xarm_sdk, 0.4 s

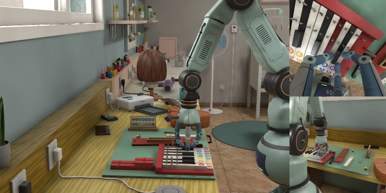R 326 80 51, 1 2 -100, -3 -100 -2, 28, tips 0 -22 146, 19 11 146, -18 11 145. Base. Camera 371 1483 521, 8 -98 -20, -100 -8 -1
arm.set_servo_cartesian([326.0, 80.2, 50.8, -178.7, -0.8, -1.8])
arm.set_gripper_position(166)
arm.move_thumb(0.0, -22.2, 146.1)
arm.move_index(19.5, 10.7, 146.0)
arm.move_middle(-18.2, 10.9, 145.4)
base.move(0.0, 0.0, 0.0)

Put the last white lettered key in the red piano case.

arm.set_servo_cartesian([326.0, 80.2, 52.4, -178.7, -0.8, -1.8])
arm.set_gripper_position(205)
arm.move_thumb(0.0, -25.1, 146.5)
arm.move_index(21.1, 12.2, 146.5)
arm.move_middle(-21.4, 12.2, 146.3)
